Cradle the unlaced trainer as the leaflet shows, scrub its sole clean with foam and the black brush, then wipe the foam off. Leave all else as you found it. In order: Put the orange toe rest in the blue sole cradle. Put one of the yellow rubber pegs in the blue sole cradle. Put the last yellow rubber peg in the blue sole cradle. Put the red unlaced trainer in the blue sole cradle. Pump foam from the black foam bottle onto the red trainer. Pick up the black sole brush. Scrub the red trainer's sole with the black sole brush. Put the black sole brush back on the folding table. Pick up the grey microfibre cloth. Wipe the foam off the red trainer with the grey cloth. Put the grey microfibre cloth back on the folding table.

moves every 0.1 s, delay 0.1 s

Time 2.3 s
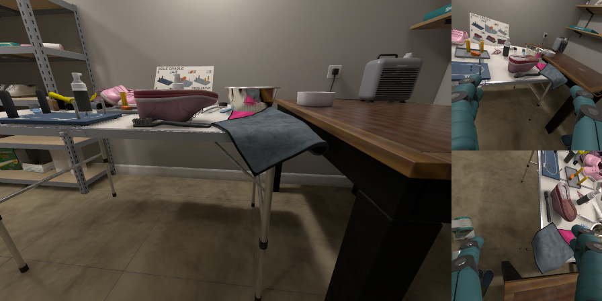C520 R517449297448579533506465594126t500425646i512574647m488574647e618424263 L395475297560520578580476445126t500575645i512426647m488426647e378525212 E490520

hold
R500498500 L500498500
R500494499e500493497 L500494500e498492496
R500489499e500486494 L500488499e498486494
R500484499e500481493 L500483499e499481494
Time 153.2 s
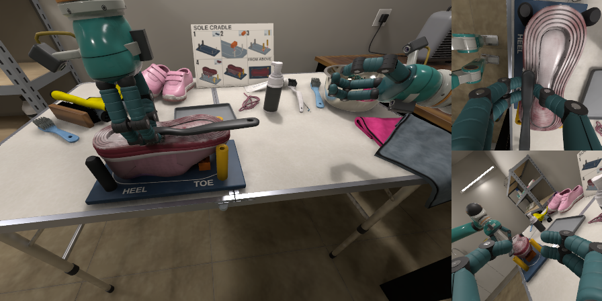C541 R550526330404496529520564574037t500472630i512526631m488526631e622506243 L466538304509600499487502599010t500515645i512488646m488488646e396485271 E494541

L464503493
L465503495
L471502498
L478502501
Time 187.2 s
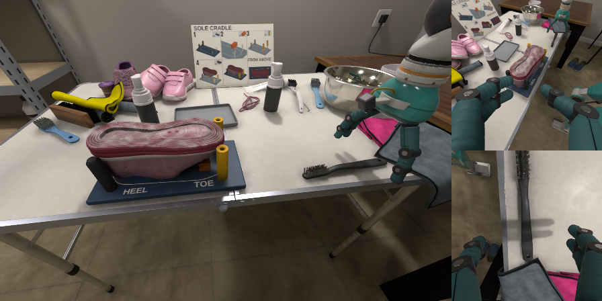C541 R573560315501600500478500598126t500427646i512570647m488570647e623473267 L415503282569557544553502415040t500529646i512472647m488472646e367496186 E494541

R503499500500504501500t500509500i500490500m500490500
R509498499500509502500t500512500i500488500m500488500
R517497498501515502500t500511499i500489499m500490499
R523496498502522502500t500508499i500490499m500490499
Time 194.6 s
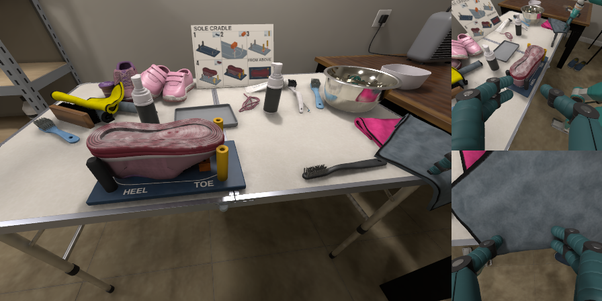C541 R623568310498598521599500511072t500455646i512544647m488544646e623512223 L415504282569557544553502415040t500529646i512472647m488472646e367496186 E494541

hold
hold
hold
Rt500504499i500495500m500495500
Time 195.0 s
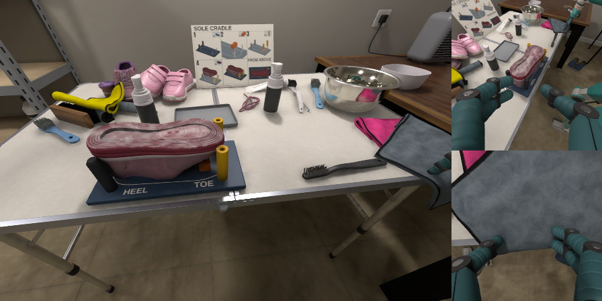C541 R623568310498598521599500511072t500455646i512544647m488544646e623512223 L415504282569557544553502415040t500529646i512472647m488472646e367496186 E494541

R500501500t500504500
R500502500t500505500i500495500m500495500
Rt500505500i500495500m500495500
R499503500t500505500i500495500m500495500
Rt500505500i500495500m500495500
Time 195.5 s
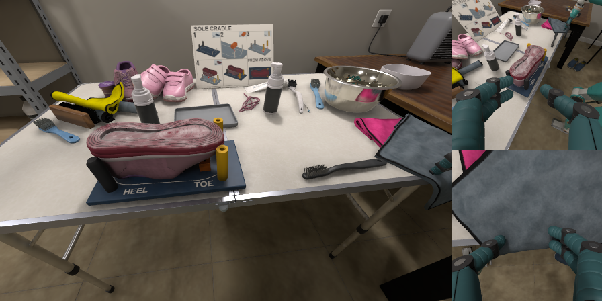C541 R623568310498598521599499511062t500460646i512538647m488541646e623512223 L415504282569557544553502415040t500529646i512472647m488472646e367496186 E494541

R499502500t500505500i500495500
Rt500505500i500495500m500495501
Rt500505500i500495500
Rt500505500i500495500m500495500
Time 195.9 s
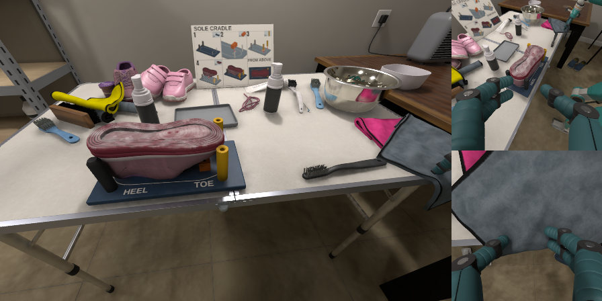C541 R623568310498598521599499511053t500466646i512532647m488539646e623512224 L415504282569557544553502415040t500529646i512472647m488472646e367496186 E494541

Rt500505500i500495500m500495500
Rt500505500i500495500m500499500
Rt500506500i500495500m500501500
Rt500506500i500495500
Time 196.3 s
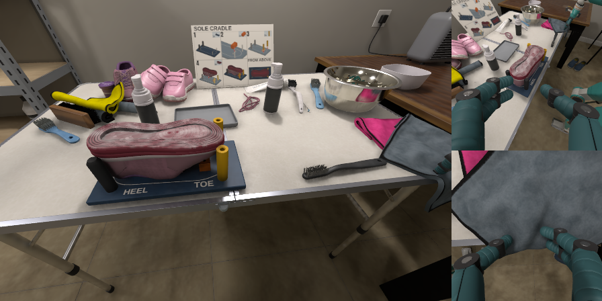C541 R623568310499598521599499511044t500471646i512527647m488537646e623512224 L415504282569557544553502415040t500529646i512472647m488472646e367496186 E494541

Rt500506500i500495500
Rt500506500i500495500
Rt500506500i500495500
Rt500506500i500495500
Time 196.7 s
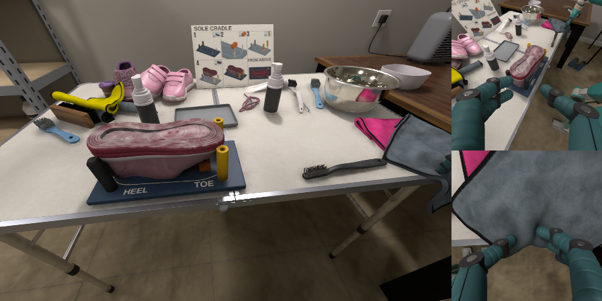C541 R623568310498598521599499511035t500478646i512521647m488538646e623512224 L415504282569557544553502415040t500529646i512472647m488472646e367496186 E494541

Rt500506500i500495500
Rt500506500i500495500
R500502500t500506500i500494500
Rt500506500i500494500
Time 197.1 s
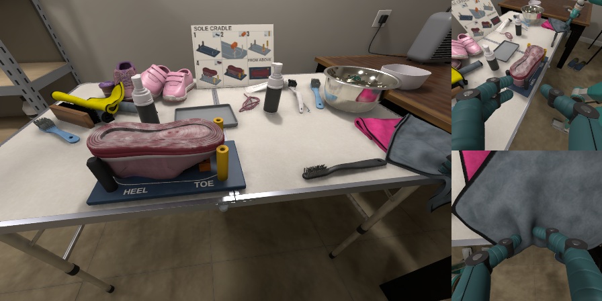C541 R623568310498598521599499511026t500484646i512516647m488538646e623512224 L415504282569557544553502415040t500529646i512472647m488472646e367496186 E494541

Rt500506500i500494500
Rt500506499i500493499
Rt500506499i500493499
Rt500506499i500493499
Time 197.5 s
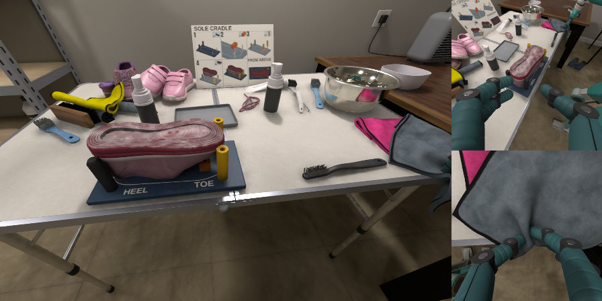C541 R623568310498598521599499511017t500491646i512511648m488538646e623512224 L415504282569557544553502415040t500529646i512472647m488472646e367496186 E494541

Rt500506500i500492499
Rt500505498i500494497m500497500
Rt500514493i500486494m500489499
Rt500522487i500479490m500481497
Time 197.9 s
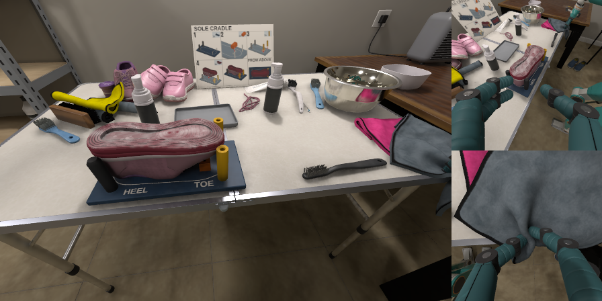C541 R623568310498598521599500511013t500494646i512510648m488536646e623512224 L415504282569557544553502415040t500529646i512472647m488472646e367496186 E494541

Rt500524486i500477489m500482497
R500501500m500487497
Rt500523487i500475489
Rm500495499
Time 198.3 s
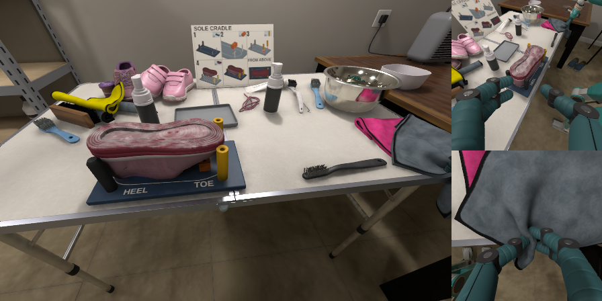C541 R623568310498598521599500511000t500497645i512510648m488519643e623512223 L415504282569557544553502415040t500529646i512472647m488472646e367496186 E494541

Ri500474488
Rt500523486i500473488
Rm500496499
hold
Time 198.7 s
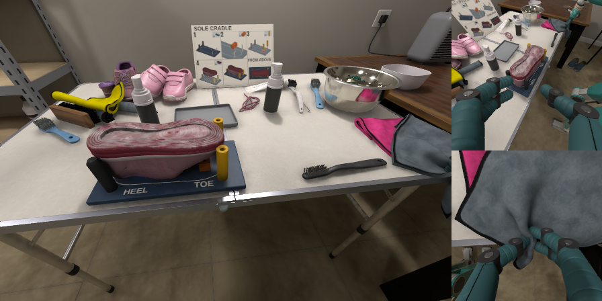C541 R623568310498598521599500511000t500498645i512511649m488518643e623512223 L415504282569557544553502415040t500529646i512472647m488472646e367496186 E494541

hold
R500493500
R499485501i500472487
R498476502
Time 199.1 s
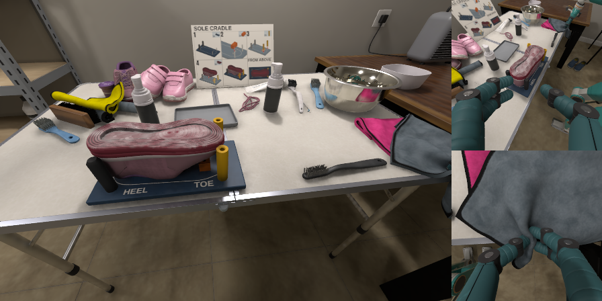C541 R623566310498598521599500512000t500498645i512511649m488517643e624511223 L415504282569557544553502415040t500529646i512472647m488472646e367496186 E494541

R497469504501499500500
R494460507503496501500e506490505
R491453510505494503500e506489506
R488450512506492503500e507487508
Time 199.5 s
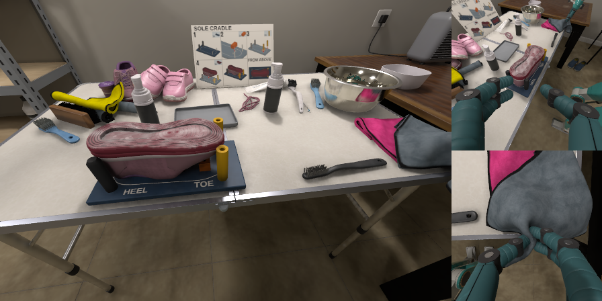C541 R621551313496597524599500515000t500498645i512511649m488517643e627507225 L415504282569557544553502415040t500529646i512472647m488472646e367496186 E494541

R487450513507492502500e507486511
R484451514507492503500t500523486e505487514
R481452514506492503500e503487517
R475456516507492503500i500472487e500490519
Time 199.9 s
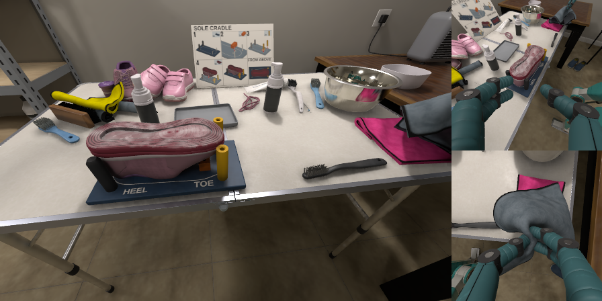C541 R614528319489594533596502527000t500498645i512511649m488517643e629501229 L415503282569557544553502415040t500529646i512472647m488472646e367496186 E494541

R467463517508491503500e497494521
R460473517508491503500
R455481517507491503500m500496499
R451485517507491503500
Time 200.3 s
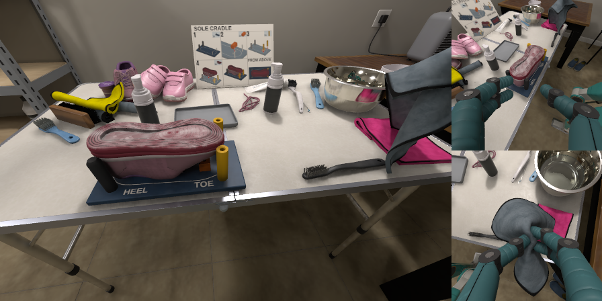C541 R598514326481589541592501540000t500498645i512511649m488517643e629498238 L415504282569557544553502415040t500529646i512472647m488472646e367496186 E494541

R450488515508492503500i500471487e486507523
R449489510507492503500e484510521
R448489504506491503500e485507521
R448488498503491501500e486501523
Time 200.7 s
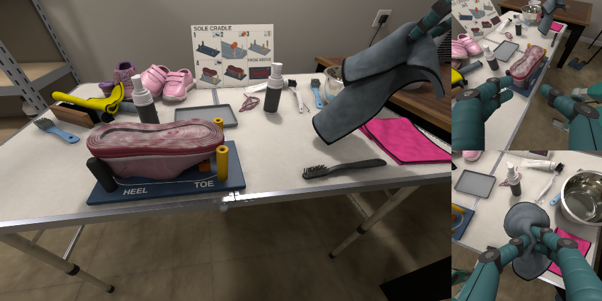C541 R576508332472583547586500551000t500498645i512511649m488517643e623500249 L415504282569557544553502415040t500529646i512472647m488472646e367496186 E494541

R448489492500491499500e485498527
R449488486499491499500e484496527
R450489482498491499500e482497527
R450487482498491499500e485488527
